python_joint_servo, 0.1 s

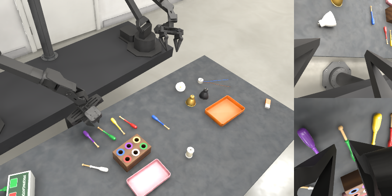R joints 53 21 104 -3 36 56, 354 -94 56, 23 25 -94, -1 97 25, 20. L joints -16 -40 152 48 49 128, 299 421 167, 55 -42 -72, -26 -91 34, 66. Camera 919 -405 855, -47 51 -72, 70 72 6
right.servo_j([0.921, 0.363, 1.816, -0.053, 0.620, 0.982])
right.gripper.move(0.020)
left.servo_j([-0.284, -0.689, 2.657, 0.843, 0.853, 2.238])
left.gripper.move(0.066)

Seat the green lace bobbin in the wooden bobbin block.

right.servo_j([0.940, 0.387, 1.824, -0.147, 0.574, 0.986])
right.gripper.move(0.021)
